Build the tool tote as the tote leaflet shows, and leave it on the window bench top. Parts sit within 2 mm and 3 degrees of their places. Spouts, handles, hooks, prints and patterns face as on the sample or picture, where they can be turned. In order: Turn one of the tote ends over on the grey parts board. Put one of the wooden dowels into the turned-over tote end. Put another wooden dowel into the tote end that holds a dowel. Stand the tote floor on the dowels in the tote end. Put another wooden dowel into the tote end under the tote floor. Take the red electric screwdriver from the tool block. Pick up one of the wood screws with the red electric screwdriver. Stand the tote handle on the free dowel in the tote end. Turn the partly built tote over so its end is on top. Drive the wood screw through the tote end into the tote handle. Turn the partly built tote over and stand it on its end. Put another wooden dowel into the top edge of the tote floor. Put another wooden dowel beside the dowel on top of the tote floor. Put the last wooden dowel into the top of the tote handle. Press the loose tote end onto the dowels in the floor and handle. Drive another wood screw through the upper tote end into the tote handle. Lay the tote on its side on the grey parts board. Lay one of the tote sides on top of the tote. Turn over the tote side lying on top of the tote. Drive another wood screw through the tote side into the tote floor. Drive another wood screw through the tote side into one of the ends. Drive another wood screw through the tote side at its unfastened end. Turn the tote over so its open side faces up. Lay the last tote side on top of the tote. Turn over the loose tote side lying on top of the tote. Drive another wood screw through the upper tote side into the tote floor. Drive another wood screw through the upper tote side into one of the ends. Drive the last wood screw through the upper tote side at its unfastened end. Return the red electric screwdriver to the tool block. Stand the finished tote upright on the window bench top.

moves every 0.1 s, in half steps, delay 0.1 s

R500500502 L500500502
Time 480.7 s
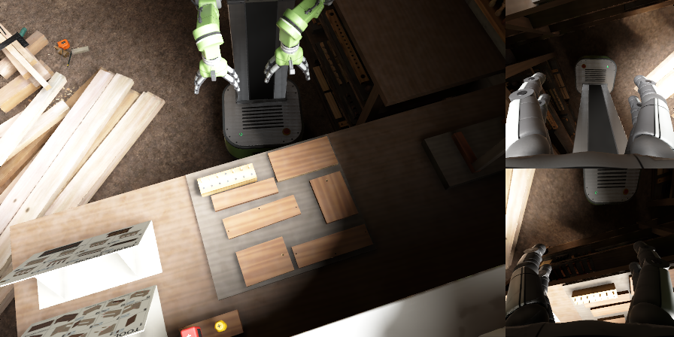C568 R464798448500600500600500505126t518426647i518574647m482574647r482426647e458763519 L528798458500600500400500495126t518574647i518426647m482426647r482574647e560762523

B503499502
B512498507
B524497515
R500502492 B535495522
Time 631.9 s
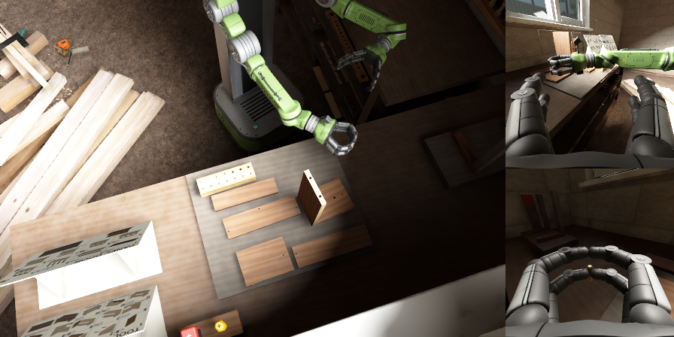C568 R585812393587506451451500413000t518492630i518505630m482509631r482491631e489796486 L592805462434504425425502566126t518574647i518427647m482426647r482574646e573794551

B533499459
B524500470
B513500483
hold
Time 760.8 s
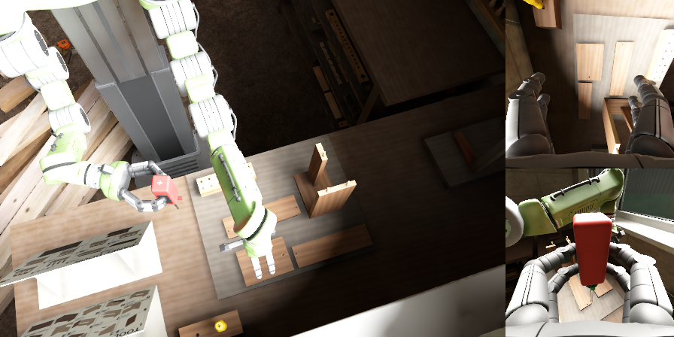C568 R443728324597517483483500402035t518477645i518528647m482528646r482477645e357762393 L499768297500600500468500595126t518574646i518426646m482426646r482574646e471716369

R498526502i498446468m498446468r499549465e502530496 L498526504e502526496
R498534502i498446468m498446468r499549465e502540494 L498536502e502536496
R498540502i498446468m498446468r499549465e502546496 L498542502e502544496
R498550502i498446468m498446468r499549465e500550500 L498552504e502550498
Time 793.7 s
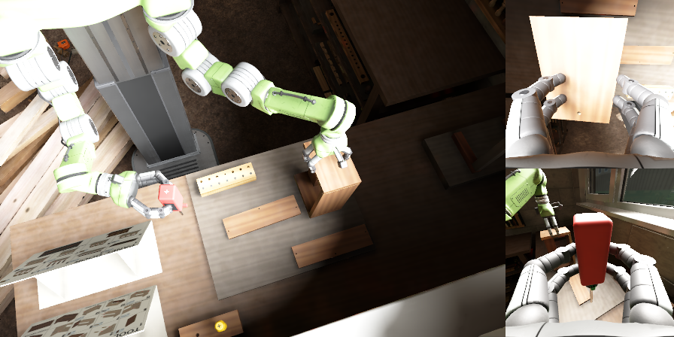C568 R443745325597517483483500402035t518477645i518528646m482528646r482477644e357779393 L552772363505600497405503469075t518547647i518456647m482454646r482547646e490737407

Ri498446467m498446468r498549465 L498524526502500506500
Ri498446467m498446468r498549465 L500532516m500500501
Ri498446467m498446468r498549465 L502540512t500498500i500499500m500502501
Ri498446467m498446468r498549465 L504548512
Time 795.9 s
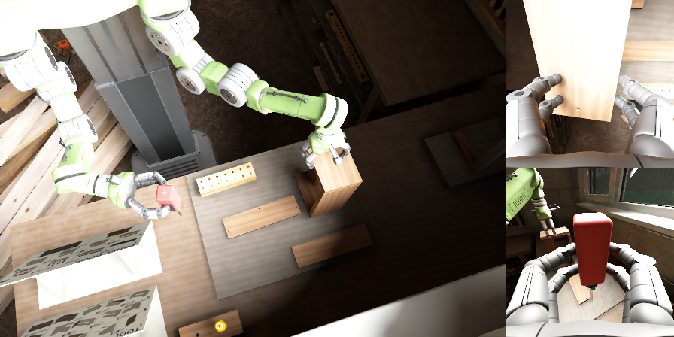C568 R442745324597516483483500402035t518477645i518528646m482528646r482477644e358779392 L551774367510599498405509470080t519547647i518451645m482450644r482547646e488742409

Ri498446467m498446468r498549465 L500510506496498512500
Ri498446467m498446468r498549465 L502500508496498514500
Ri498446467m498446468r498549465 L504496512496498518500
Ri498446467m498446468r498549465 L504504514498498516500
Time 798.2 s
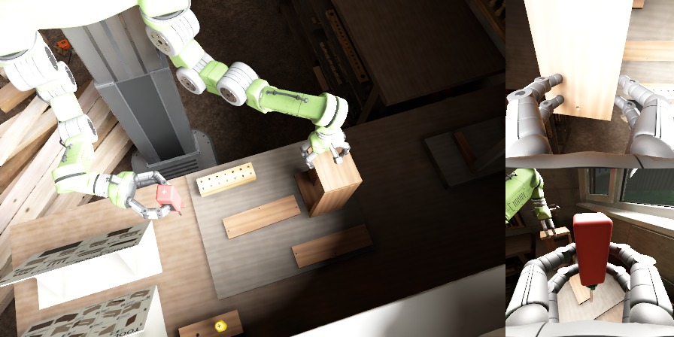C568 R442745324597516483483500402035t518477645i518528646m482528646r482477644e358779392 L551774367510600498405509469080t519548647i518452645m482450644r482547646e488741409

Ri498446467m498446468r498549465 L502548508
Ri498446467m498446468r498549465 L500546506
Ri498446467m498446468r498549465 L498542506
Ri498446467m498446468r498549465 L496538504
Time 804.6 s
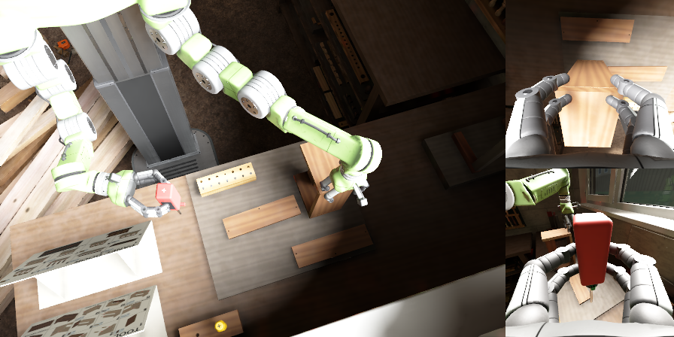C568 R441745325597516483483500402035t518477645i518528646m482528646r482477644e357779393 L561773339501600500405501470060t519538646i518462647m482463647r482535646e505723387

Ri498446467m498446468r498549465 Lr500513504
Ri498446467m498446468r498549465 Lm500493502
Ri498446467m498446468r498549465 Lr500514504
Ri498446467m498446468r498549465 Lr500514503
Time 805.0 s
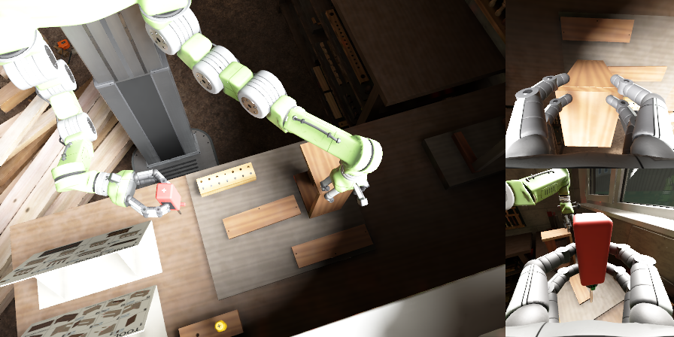C568 R441745325597516483483500402035t518477645i518528646m482528646r482477644e357779393 L561772339501600500405501470060t519538646i518462647m482464647r482535647e505723387

Ri498446467m498446468r498549465 L504564498m500492501r500515503
Ri498446467m498446468r498549465 L504558498r500516503
Ri498446467m498446468r498549465 L502544498m500491501
Ri498446467m498446468r498549465 L500524500500500500500r500517503
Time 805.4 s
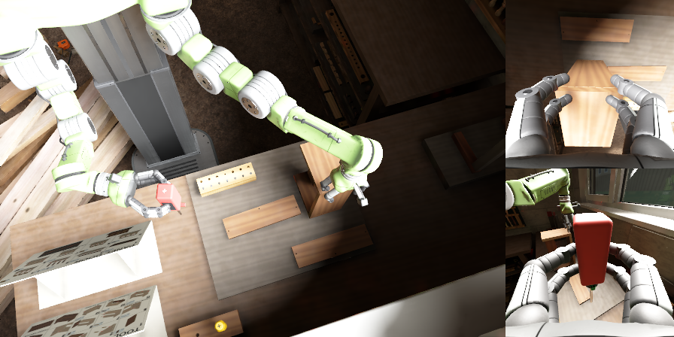C568 R442745325597516483483500402035t518477645i518528646m482528646r482477644e357779393 L561772339500600501405500470060t519538646i518462647m482463647r482535647e505723387

Ri498446467m498446468r498549465 L498508508r500518502e488528510
Ri498446467m498446468r498549465 L492496522
Ri498446467m498446468r498549465 L483492540r500516500
Ri498446467m498446468r498549465 L477490556m500504499r500508499
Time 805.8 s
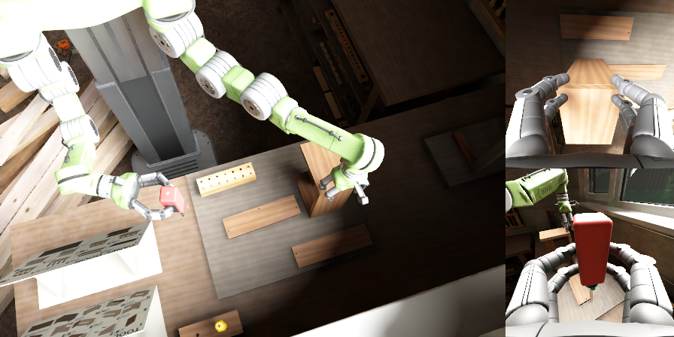C568 R444746324597517483483500402035t518477645i518528646m482528646r482477644e357779393 L561772340499600501405500470060t519538646i518462647m482456648r482545649e504724389

Ri498446467m498446468r498549465 L473490568m500506499r500493499
Ri498446467m498446468r498549465 L475494572m500506499r500487498
Ri498446467m498446468r498549465 L477498570r500487498
Ri498446467m498446468r498549465e502498498 L479500568e477520542
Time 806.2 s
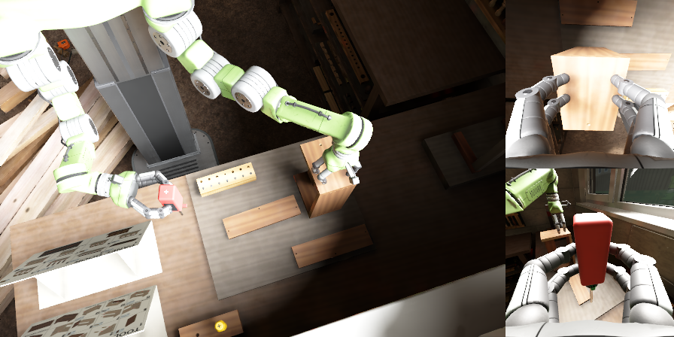C568 R443745324597517483483500402035t518477645i518528646m482528646r482477644e357779393 L557770354501600500405501470060t519538646i518462647m482461647r482543647e498730398

Ri498446467m498446468r498549465 L479502564
Ri498446467m498446468r498549465 L481504558
Ri498446467m498446468r498549465 L485508548
Ri498446467m498446468r498549465 L489514532500500502500
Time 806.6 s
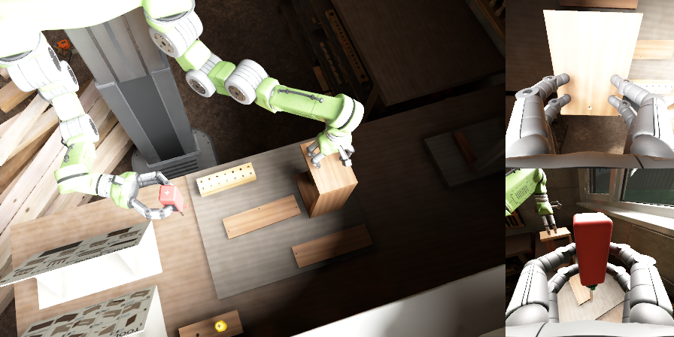C568 R443745324597517483483500402035t518477645i518528646m482528646r482477644e357779393 L553771366501600500405501470060t519538646i518462647m482461647r482539646e493733407

Ri498446467m498446468r498549465 L496520516
Ri498446467m498446468r498549465 L500524506
Ri498446467m498446468r498549465 L502532504
Ri498446467m498446468r498549465 L504538504r500499501
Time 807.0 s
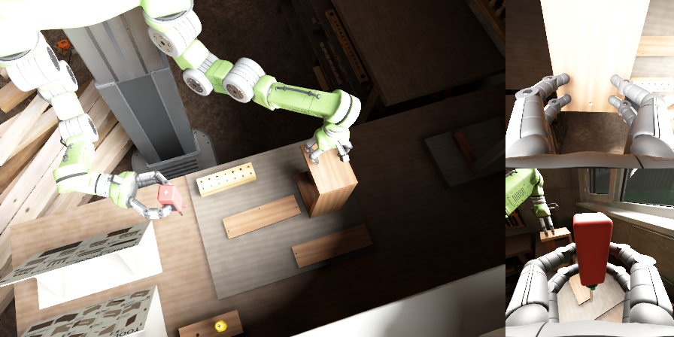C568 R443745324597517483483500402035t518477645i518528646m482528646r482477644e357779393 L553773369501600500405501470060t519538646i518462646m482462646r482539646e492735409

Ri498446467m498446468r498549465 L504542504m500500501
Ri498446467m498446468r498549465 L504546504t500500501
Ri498446467m498446468r498549465 L504548504r500498503
Ri498446467m498446468r498549465 L504550504m500500501r500497503
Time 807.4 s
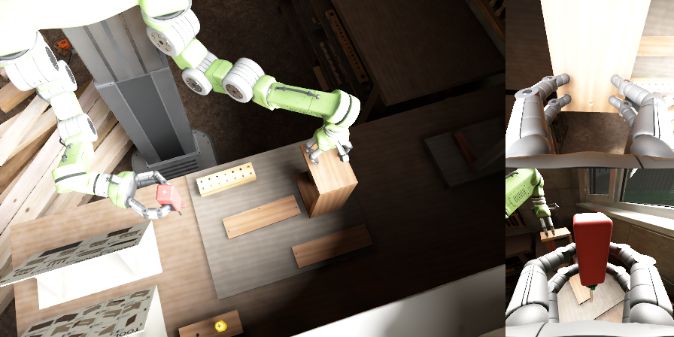C568 R442745324597516483483500402035t518477645i518528646m482528646r482477644e357779393 L553773369501600499405501470060t519538646i518462646m482462646r482539645e492736409

Ri498446467m498446468r498549465 Li500499501
Ri498446467m498446468r498549465
Ri498446467m498446468r498549465 Lr500497503
Ri498446467m498446468r498549465
Ri498446467m498446468r498549465 Li500499501
Ri498446467m498446468r498549465 Lr500496503
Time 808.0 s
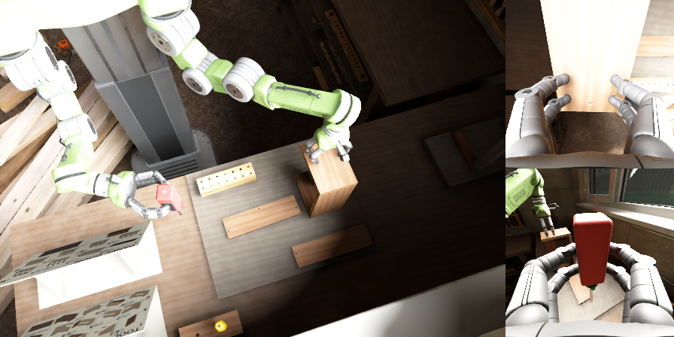C568 R442745324597516483483500402035t518477645i518528646m482528646r482477644e357779393 L553773369501600499405500470060t519538647i518462646m482462646r482539646e493736409

Ri498446467m498446468r498549465 Lm500500502
Ri498446467m498446468r498549465
Ri498446467m498446468r498549465 L504552504r500496503
Ri498446467m498446468r498549465
Ri498446467m498446468r498549465
R514504504500498500500i498446467m498446468r498549465 L504548504r500496503
R524512514500496500500i498446467m498446468r498549465 L504542504i500498501
R539526531500490502500i498446467m498446468r498549465 L502530504r500496503
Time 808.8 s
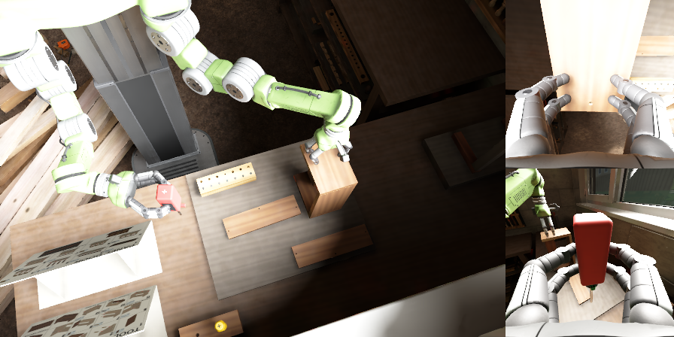C568 R442745325597516483483500401035t518477645i518528646m482528646r482477644e357779393 L553773369501600500405500470060t519538647i518462646m482462647r482539646e493735409

R559542553500482502500i498446467m498446468r498549465 L500512504500500500500m500501501
R571554569500478500500i498446467m498446468r498549465 L500492504i500499501r500496502
R575560577498476500500i498446467m498446468r498549465e502508514 L498472504e496488500
R573560581498474500500i498446467m498446468r498549465 L496458502498500496500i500501500r500498500
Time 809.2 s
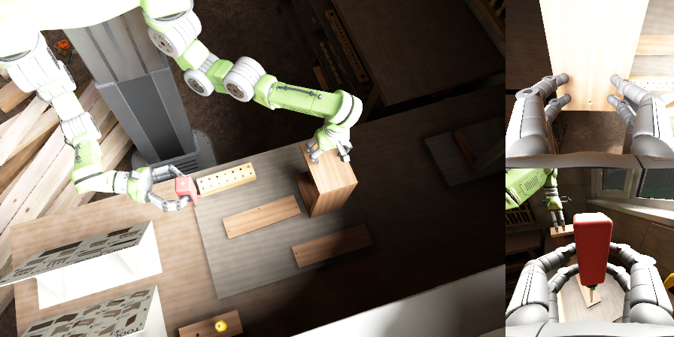C568 R453754334598517494494500400035t518477645i518528646m482528646r482477644e358782396 L553772369499600500405499470062t519538647i518461647m482462648r482537649e492733409

R569560583500474500500i498446467m498446468r498549465 L494460502i500501499m500500499r500502498
R567562583500474498500i498446467m498446468r498549465 L492472502r500503498
R569562579498474498500i498446467m498446468r498549465 Li500501499
R573564577500474500500i498446467m498446468r498549465 Lr500502499
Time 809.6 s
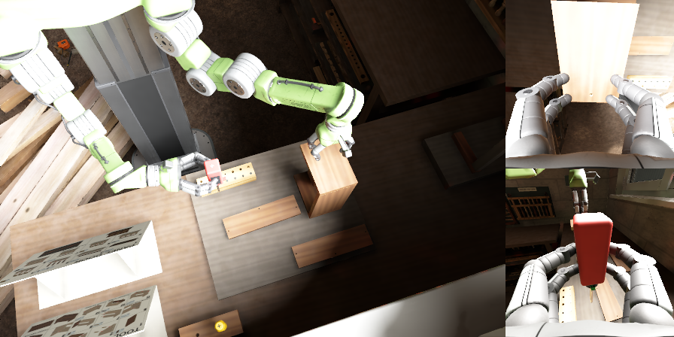C568 R469767352598517512512500401035t518477645i518528646m482528646r482477644e361784399 L553765369501600500405501470061t519538647i518462647m482463647r482536648e491729409

R573560575500476500500i498446467m498446468r498549465
R565554569500478500500i498446467m498446468r498549465
R551544559498482500500i498446467m498446468r498549465
R537532547498486500500i498446467m498446468r498549465
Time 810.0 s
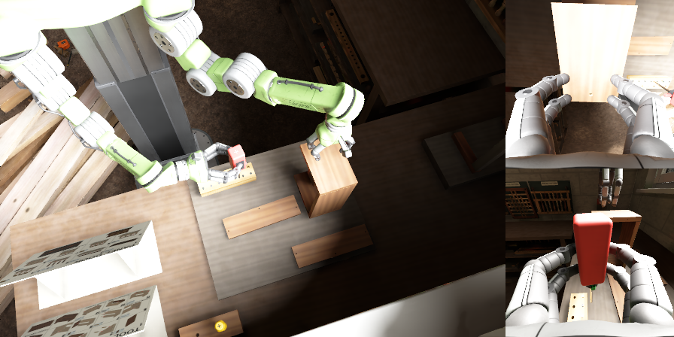C568 R485780368594517529529500404035t518477645i518528646m482528646r482477644e367786397 L553765369501600500405501470060t519538647i518462646m482462647r482538647e491729409

R527524534500488500500i498446467m498446468r498549465
R520516524500492500500i498446467m498446468r498549465
R512512516500496500500i498446467m498446468r498549465
R506506510500498500500i498446467m498446468r498549465
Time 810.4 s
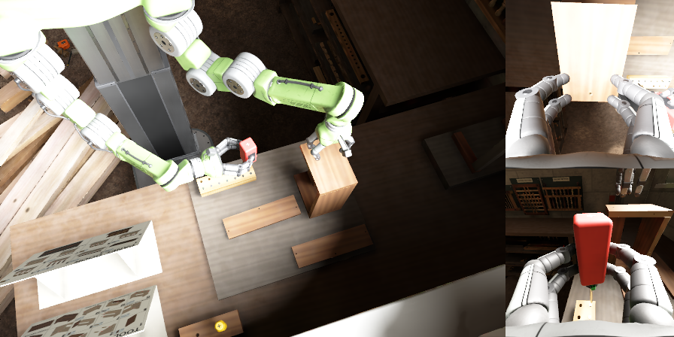C568 R491786375591517537537499407035t518477645i518528646m482528646r482477644e372786396 L553765369501600500405501470060t519538647i518462646m482462647r482538647e491729409

Ri498446467m498446468r498549465
Ri498446467m498446468r498549465
Ri498446467m498446468r498549465
Ri498446467m498446468r498549465
Ri498446467m498446468r498549465
Ri498446467m498446468r498549465
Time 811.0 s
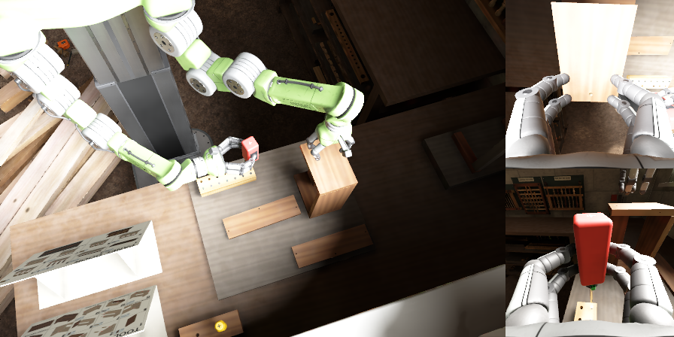C568 R493787377591518538539499408035t518477645i518528646m482528646r482477644e372786396 L553765369501600500405501470060t519538647i518462646m482462647r482538647e491729409

Ri498446467m498446468r498549465
Ri498446467m498446468r498549465
Ri498446467m498446468r498549465
Ri498446467m498446468r498549465
Ri498446467m498446468r498549465
Ri498446467m498446468r498549465
Ri498446467m498446468r498549465
Ri498446467m498446468r498549465
Ri498446467m498446468r498549465
R496498500i498446467m498446468r498549465
Ri498446467m498446468r498549465
Ri498446467m498446468r498549465
Ri498446467m498446468r498549465
Ri498446467m498446468r498549465
R496500502i498446467m498446468r498549465
R496504502i498446467m498446468r498549465
R496512502i498446467m498446468r498549465
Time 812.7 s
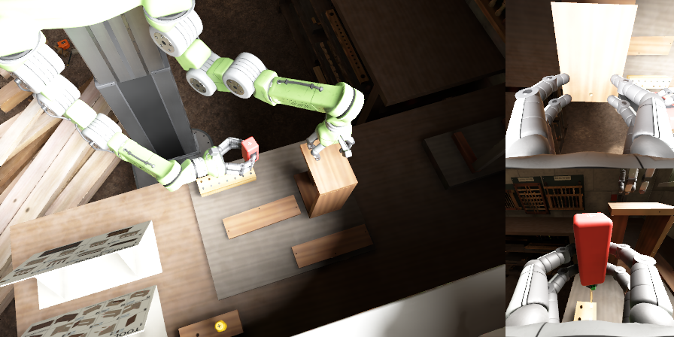C568 R493788376591518538539499408035t518477645i518528646m482528646r482477644e372786396 L553765369501600500405501470060t519538647i518462646m482462647r482538647e491729409

R496518502i498446467m498446468r498549465
R496518502i498446467m498446468r498549465
R496516502i498446467m498446468r498549465
R496512500i498446467m498446468r498549465
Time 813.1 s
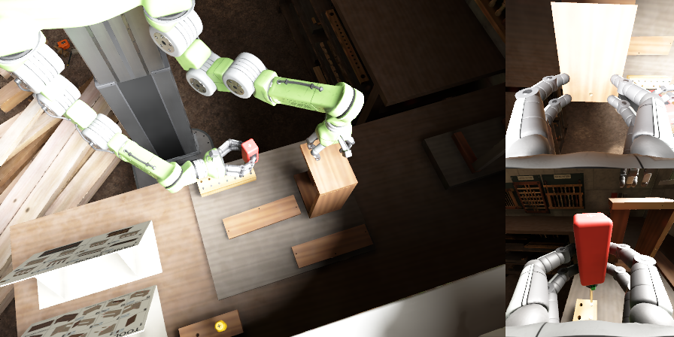C568 R493791376591517538539499408035t518477645i518528646m482528646r482477644e372787396 L553765369501600500405501470060t519538647i518462646m482462647r482538647e491729409

R496510500i498446467m498446468r498549465
R496508502i498446467m498446468r498549465
R496508502i498446467m498446468r498549465
R496510502i498446467m498446468r498549465
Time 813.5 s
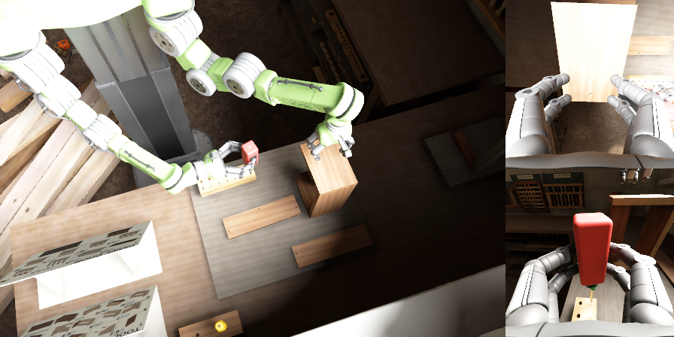C568 R492794376591517538539499408035t519477645i518528646m482528646r482477644e372787396 L553765369501600500405501470060t519538647i518462646m482462647r482538647e491729409

R498508502i498446467m498446468r498549465
Ri498446467m498446468r498549465
Ri498446467m498446468r498549465 L498498502
Ri498446467m498446468r498549465
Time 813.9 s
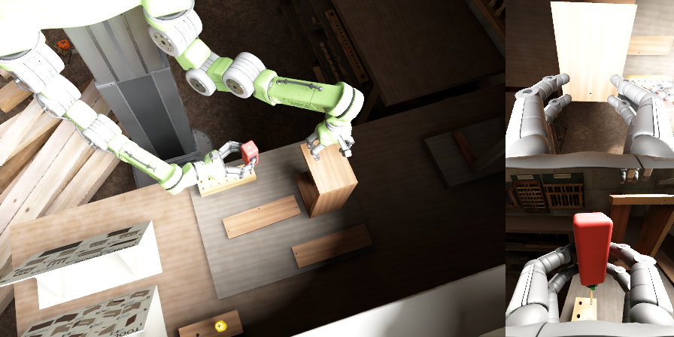C568 R493794376591517538539499408035t519477645i518528646m482528646r482477644e372787396 L553765369501600500405501470060t519538647i518462646m482462647r482538647e491729409

Ri498446467m498446468r498549465
Ri498446467m498446468r498549465
Ri498446467m498446468r498549465
Ri498446467m498446468r498549465
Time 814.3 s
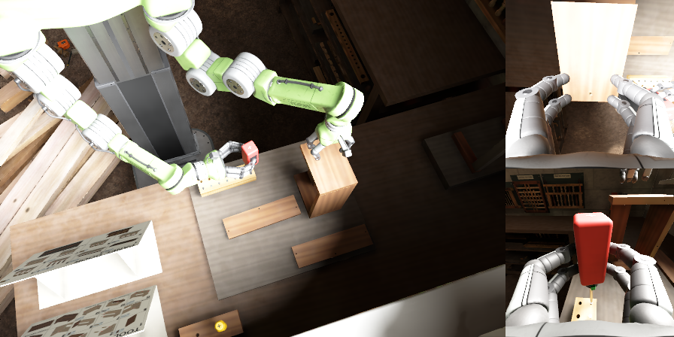C568 R493794376591517538539499408035t519477645i518528646m482528646r482477644e372787396 L553765369501600500405501470060t519538647i518462646m482462647r482538647e491729409

Ri498446467m498446468r498549465
Ri498446467m498446468r498549465
Ri498446467m498446468r498549465
Ri498446467m498446468r498549465
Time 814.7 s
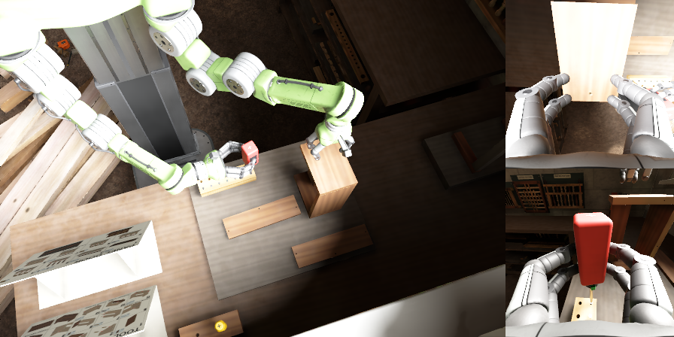C568 R493794376591517538539499408035t519477645i518528646m482528646r482477644e372787396 L553765369501600500405501470060t519538647i518462646m482462647r482538647e491729409

Ri498446467m498446468r498549465
Ri498446467m498446468r498549465
Ri498446467m498446468r498549465
Ri498446467m498446468r498549465
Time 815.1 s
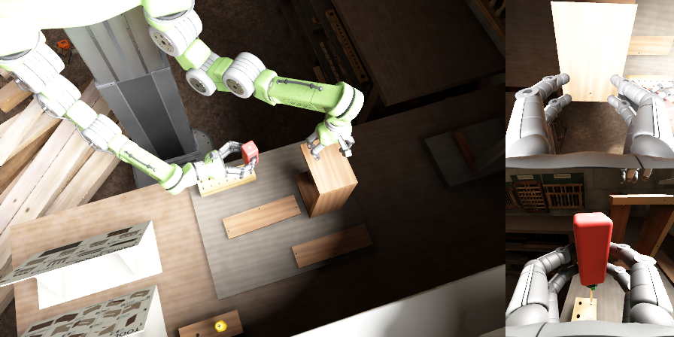C568 R493794376591517538539499408035t519477645i518528646m482528646r482477644e372787396 L553765369501600500405501470060t519538647i518462646m482462647r482538647e491729409

Ri498446467m498446468r498549465
Ri498446467m498446468r498549465
Ri498446467m498446468r498549465
Ri498446467m498446468r498549465
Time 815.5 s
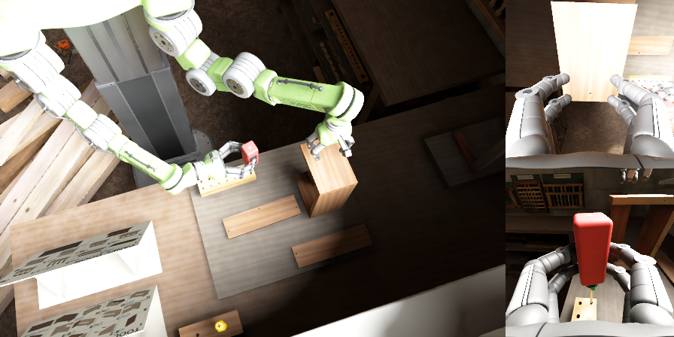C568 R493794376591517538539499408035t519477645i518528646m482528646r482477644e372787396 L553765369501600500405501470060t519538647i518462646m482462647r482538647e491729409

Ri498446467m498446468r498549465
Ri498446467m498446468r498549465
Ri498446467m498446468r498549465
Ri498446467m498446468r498549465
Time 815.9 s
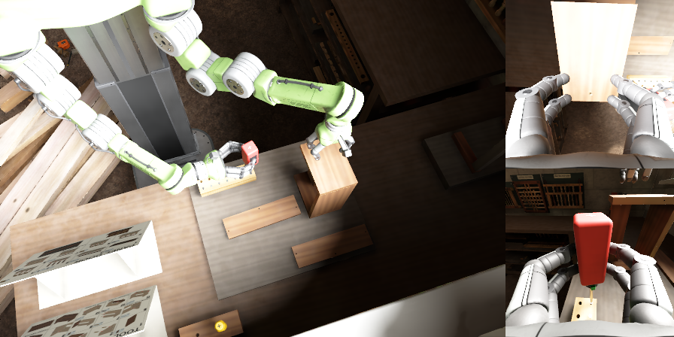C568 R493794376591517538539499408035t519477645i518528646m482528646r482477644e372787396 L553765369501600500405501470060t519538647i518462646m482462647r482538647e491729409

Ri498446467m498446468r498549465
Ri498446467m498446468r498549465
Ri498446467m498446468r498549465
Ri498446467m498446468r498549465
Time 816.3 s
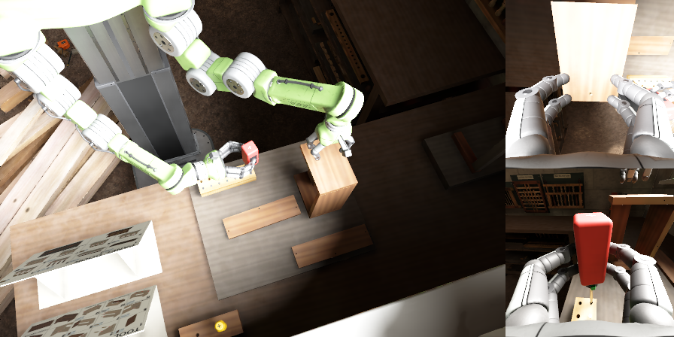C568 R493794376591517538539499408035t519477645i518528646m482528646r482477644e372787396 L553765369501600500405501470060t519538647i518462646m482462647r482538647e491729409

Ri498446467m498446468r498549465
Ri498446467m498446468r498549465
Ri498446467m498446468r498549465
Ri498446467m498446468r498549465
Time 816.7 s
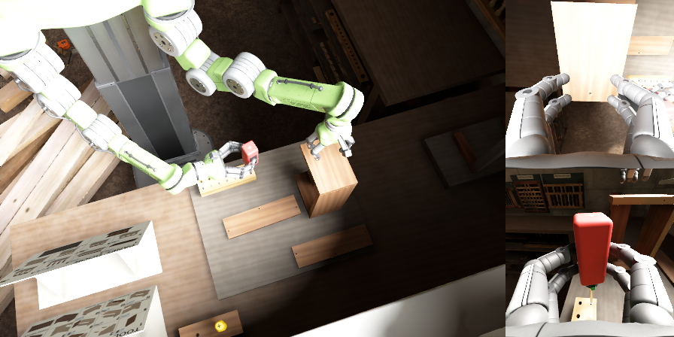C568 R493794376591517538539499408035t519477645i518528646m482528646r482477644e372787396 L553765369501600500405501470060t519538647i518462646m482462647r482538647e491729409

Ri498446467m498446468r498549465
Ri498446467m498446468r498549465
Ri498446467m498446468r498549465
Ri498446467m498446468r498549465
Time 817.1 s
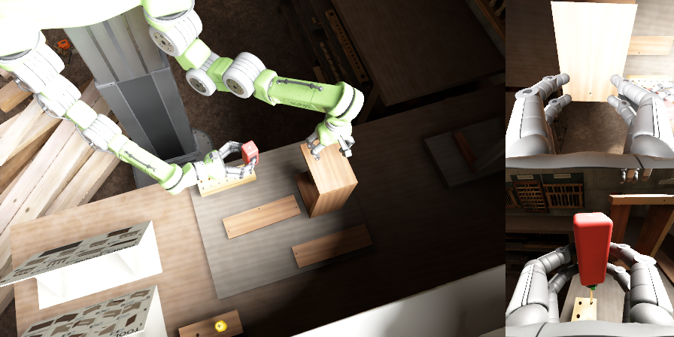C568 R493794376591517538539499408035t519477645i518528646m482528646r482477644e372787396 L553765369501600500405501470060t519538647i518462646m482462647r482538647e491729409

Ri498446467m498446468r498549465
Ri498446467m498446468r498549465
Ri498446467m498446468r498549465
Ri498446467m498446468r498549465
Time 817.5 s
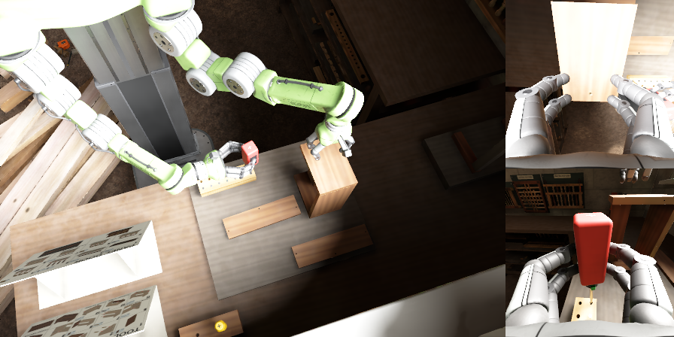C568 R493794376591517538539499408035t519477645i518528646m482528646r482477644e372787396 L553765369501600500405501470060t519538647i518462646m482462647r482538647e491729409

Ri498446467m498446468r498549465
Ri498446467m498446468r498549465
Ri498446467m498446468r498549465
Ri498446467m498446468r498549465
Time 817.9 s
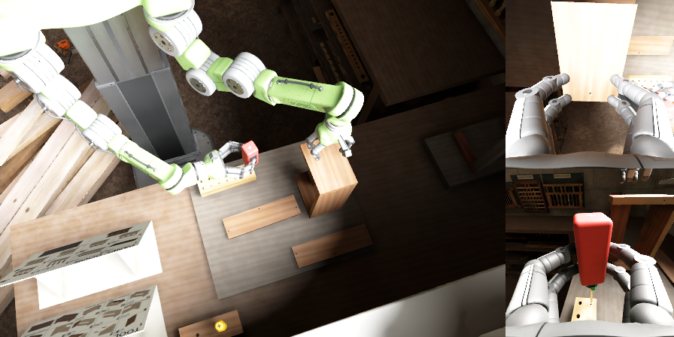C568 R493794376591517538539499408035t519477645i518528646m482528646r482477644e372787396 L553765369501600500405501470060t519538647i518462646m482462647r482538647e491729409

R496506502i498446467m498446468r498549465 Lt500502500i500498500m500498500r500502500
R496500502i498446467m498446468r498549465 Lt500507500i500492500m500492500r500508500
R496492502i498446467m498446468r498549465
R496478502i498446467m498446468r498549465 L490494500502500492500
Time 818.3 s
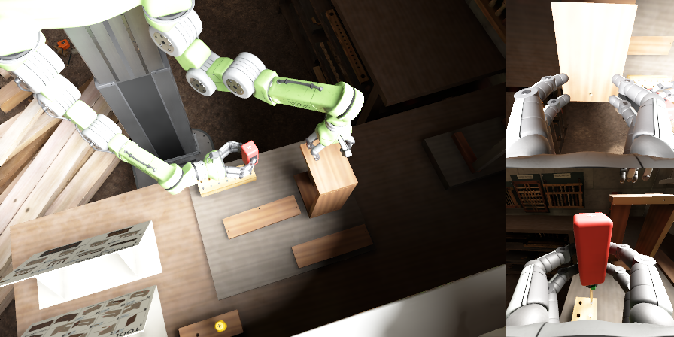C568 R492794376591517538539499408035t519477645i518528646m482528646r482477644e372787396 L553765369501600500405501470064t519540647i518460646m482460647r482540647e491729409

R498460502i498446467m498446468r498549465 L480488498506500482500
R496448502i498446467m498446468r498549465 L468478495511504466500
R494446502i498446467m498446468r498549465 L458470493515510456500
R492442496i498446467m498446468r498549465 L456460503517526456500
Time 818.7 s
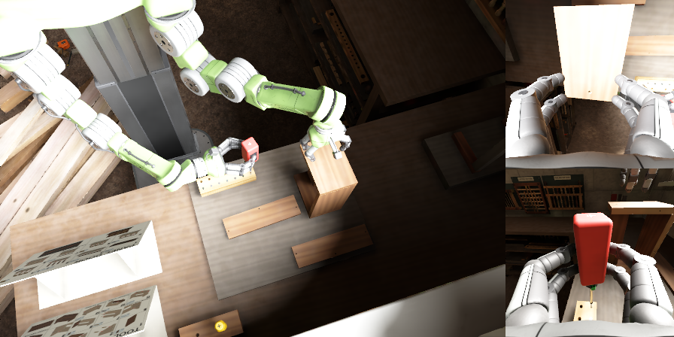C568 R493788376591518538539499408035t519477645i518528646m482528646r482477644e372786396 L550763368514599504405514471074t519545647i518455646m482455647r482545647e485734409

R488442488500502500500i498446467m498446468r498549465 L462452513521546462500
R483436470500508500500i498446467m498446468r498549465 L472450521527562470500
R473432450500512500500i498446467m498446468r498549465 L476450528532572477500
R465424433500516498500i498446467m498446468r498549465 L474452526540576479500
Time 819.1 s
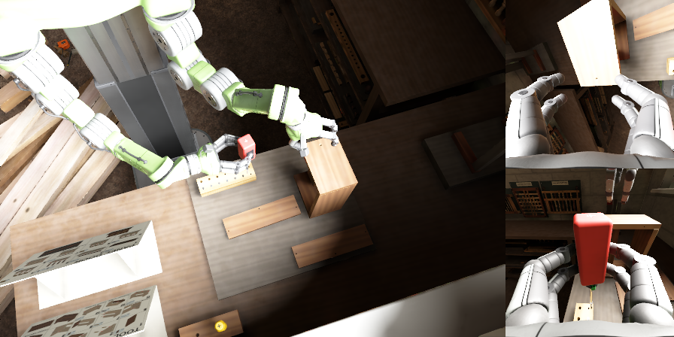C568 R490774372592518535535500406035t519477645i518528646m482528646r482477644e372783395 L543752371546589507411545511074t519545647i518455646m482455647r482545647e474745409

R461420425500518498500i498446467m498446468r498549465 L470456521544576479500
R459416423500518500500i498446467m498446468r498549465 L466462515550572479500
R459414425500516500500i498446467m498446468r498549465 L464468511554568479500
R461412427500516498500i498446467m498446468r498549465 L464476507558566479500
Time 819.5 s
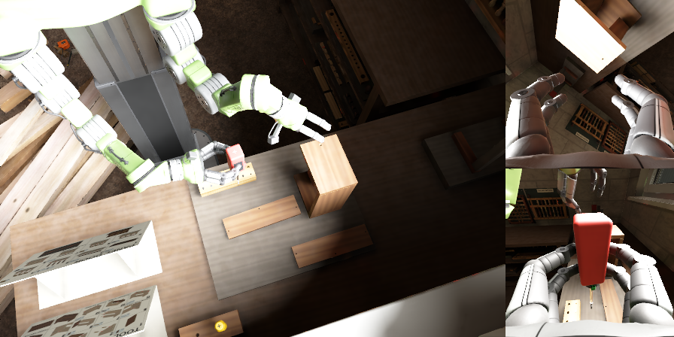C568 R482758355596518523523500403035t519477645i518528646m482528646r482477644e372779391 L537743375563578505441544568074t519545647i518455646m482455647r482545647e468753410

R463412427498518498500i498446467m498446468r498549465e509474464 L464482503562562481500e472538494
R463412429500518500500i498446467m498446468r498549465e511470462 L464488501566558481500e466528501
R461410431500518500500i498446467m498446468r498549465e511462458 L464492499568554483500e462524511
R461410433500518500500i498446467m498446468r498549465 L464500497572550483500
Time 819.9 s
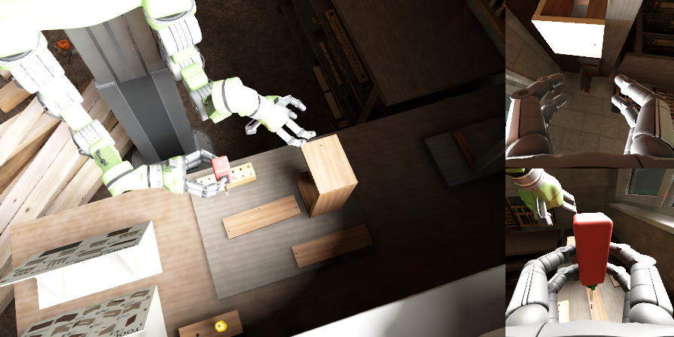C568 R475739339598517511511500401035t519477645i518528646m482528646r482477644e373773383 L531740375576565506484510598074t519545647i518455646m482455647r482545647e462761409

R463414435498518500500i498446467m498446468r498549465 L466506495576546485500
R467424443498514500500i498446467m498446468r498549465 L468514493578544487500
R471434451500512498500i498446467m498446468r498549465 L470520491580540489500
R477450464500508498500i498446467m498446468r498549465 L474526492582536489500
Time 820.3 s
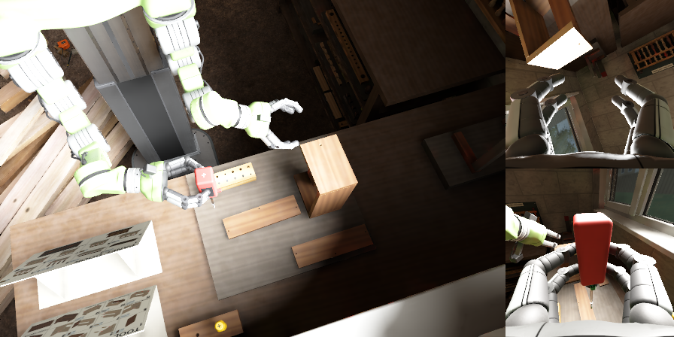C568 R468724327598518501501499400035t519477645i518528646m482528646r482477644e374764374 L525741374584553510512463592074t519545647i518455646m482455647r482545647e455769411

R480462476500506500500i498446467m498446468r498549465 L476532492584534491500
R486474486i498446467m498446468r498549465 L480538492586530496500
R492482494i498446467m498446468r498549465 L484544492586526498500
R496492498i498446467m498446468r498549465 L490552492588524498500
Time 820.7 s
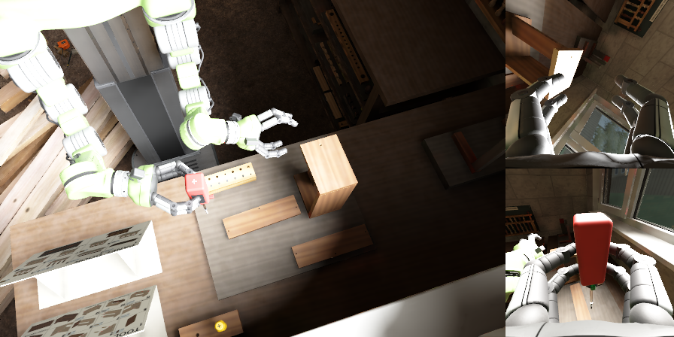C568 R465716320598518497497500400035t519477645i518528646m482528646r482477644e374758370 L520747372590539517527417549074t519545647i518455646m482455647r482545647e450775416

Ri498446467m498446468r498549465 L494558492590522500500
R498498502i498446467m498446468r498549465 L498564492590520502500
Ri498446467m498446468r498549465 L502570492588516504500
Ri498446467m498446468r498549465 L508574494588514506500
